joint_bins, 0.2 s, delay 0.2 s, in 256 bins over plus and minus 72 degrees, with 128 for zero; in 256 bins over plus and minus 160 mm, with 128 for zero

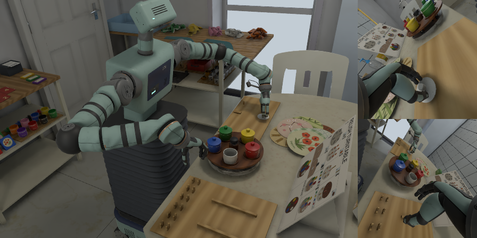R joints 26 90 -14 122 123 -66 -7, 420 -285 941, 0 0 -100, 51 86 0, 52, tips 13 7 105, 20 72 105, 5 72 105. L joints 33 72 -34 90 121 -62 -37, 494 353 787, 0 0 -100, -50 87 0, 28, tips 13 -19 105, 20 -59 106, 5 -59 105. Torso joints 203. Base. Camera 819 -1021 1637, -44 72 -53, 87 48 -7

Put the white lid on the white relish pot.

128 128 128 128 128 128 128 164 128 128 128 128 128 128 128 128 128 128 128 128 128 128 128 128 54 128 123 128 128 134 128 128 132 128 128 128 128 128
